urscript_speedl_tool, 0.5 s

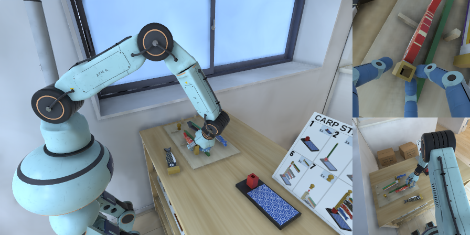R 71 555 732, -22 82 53, 93 0 38, 27, tips 0 -38 147, 11 7 146, -12 6 147. Base. Camera 606, -3 47 88, 100 7 0

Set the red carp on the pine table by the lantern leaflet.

speedl(in_tool([-0.001, -0.001, 0.007, 0.00, 0.00, 0.00]), a=5)
rq_move(217)
set_thumb([0.000, 0.010, 0.000])
set_index([-0.008, -0.006, 0.000])
set_middle([0.010, -0.004, 0.000])
set_base([0.000, 0.000, 0.000])
